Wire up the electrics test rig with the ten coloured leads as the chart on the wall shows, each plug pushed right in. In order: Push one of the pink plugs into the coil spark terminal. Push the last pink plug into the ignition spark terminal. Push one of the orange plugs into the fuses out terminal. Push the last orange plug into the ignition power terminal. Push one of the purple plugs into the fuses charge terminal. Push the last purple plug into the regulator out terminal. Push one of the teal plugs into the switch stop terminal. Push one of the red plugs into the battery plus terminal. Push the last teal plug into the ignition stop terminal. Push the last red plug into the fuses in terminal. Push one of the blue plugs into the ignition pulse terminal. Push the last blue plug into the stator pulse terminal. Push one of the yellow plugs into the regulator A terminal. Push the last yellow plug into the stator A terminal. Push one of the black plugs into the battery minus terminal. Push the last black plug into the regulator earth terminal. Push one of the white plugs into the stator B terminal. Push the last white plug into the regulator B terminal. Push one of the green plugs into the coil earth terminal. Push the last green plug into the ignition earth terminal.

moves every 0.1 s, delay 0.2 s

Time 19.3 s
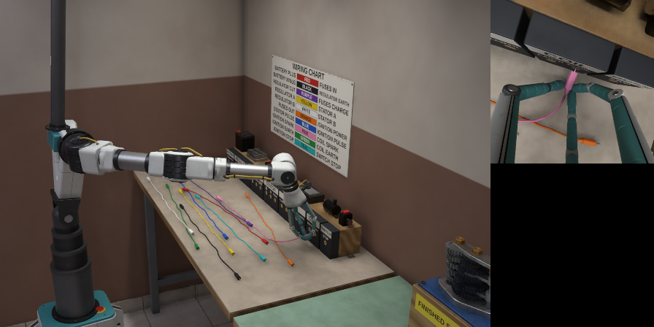C520 R554731707529596503517498402008t500480700i506503701m495502700e443656693

Rt500512495i482490491m517491492
Rt500513496i479489491m520490491
Rt500510497i482491492m517492493
hold
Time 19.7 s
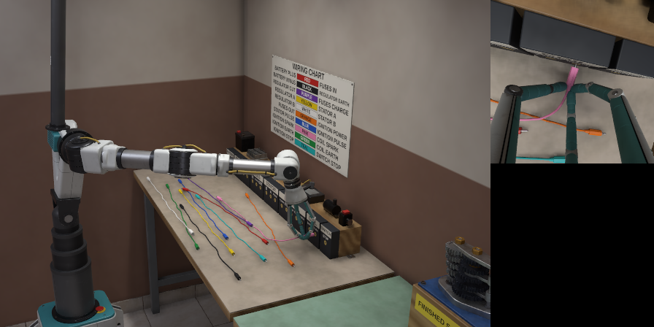C520 R552731707523597499510497401003t500484698i504500700m496500699e445656699

hold
R498497500
R499496500
R502495501i481491491m518492492
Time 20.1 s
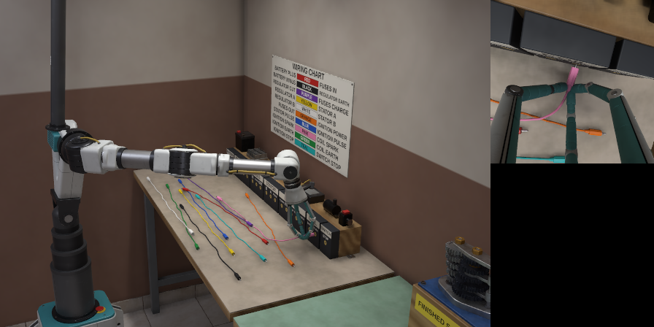C520 R552731707523597499510497401002t500485698i504500700m496500699e445656699

R504496504t500511496i479490490m520491491
R505496506t500513496i477489489m523489490
R505498508t500513496i477488489m524488489
R503498507
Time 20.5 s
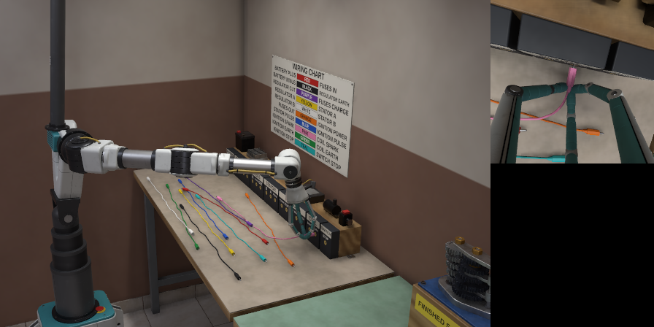C520 R553731707523597499510496401002t500486698i503501700m495501700e446657702

hold
hold
hold
R502499507e503512510
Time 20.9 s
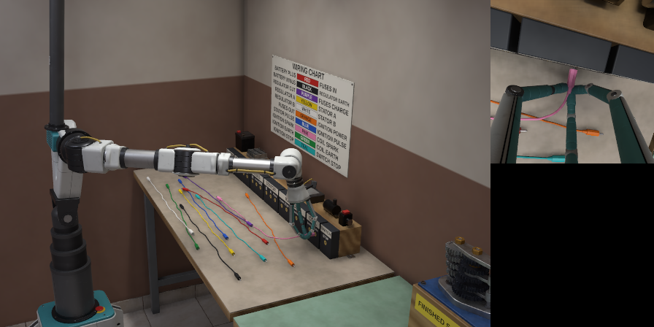C520 R553731707522598499511496401001t500487697i502502700m495501700e447660711

R503499509e501516509
R504498509e500519507
Re499514501
Ri478486488
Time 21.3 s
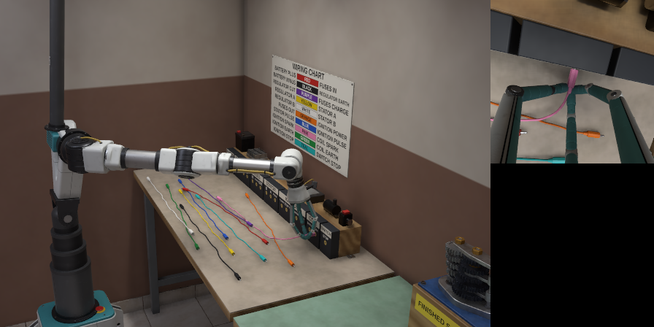C520 R554731708522598499511496401001t500487697i502502700m495501700e448662712

hold
hold
hold
hold
